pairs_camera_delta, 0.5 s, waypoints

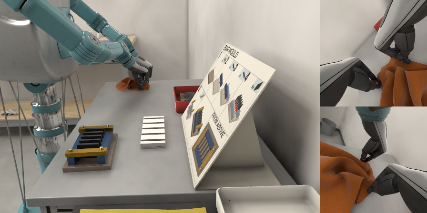R -94 -92 1361, 4 94 34, 85 -21 48, 0, tips 8 52 121, 19 38 121, 6 45 69. L -77 -130 1454, 4 94 33, -99 -1 13, 0, tips 15 -40 125, 16 -53 126, 6 -45 63. Base. Camera 383, -3 -94 -34

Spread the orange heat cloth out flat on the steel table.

R: position x=+0 y=-8 z=-3 rotation rx=-0.1 ry=+0.0 rz=+0.1 thumb thumb_x=+11 thumb_y=+25 thumb_z=-13 index index_x=+5 index_y=-19 index_z=-13 middle middle_x=+0 middle_y=+1 middle_z=-4 | L: position x=-1 y=+3 z=+2 rotation rx=+0.1 ry=-0.1 rz=+0.2 thumb thumb_x=+4 thumb_y=-35 thumb_z=-18 index index_x=+7 index_y=+36 index_z=-20 middle middle_x=+0 middle_y=+0 middle_z=+0 | base forward=+0 left=+0 turn_left=+0.0
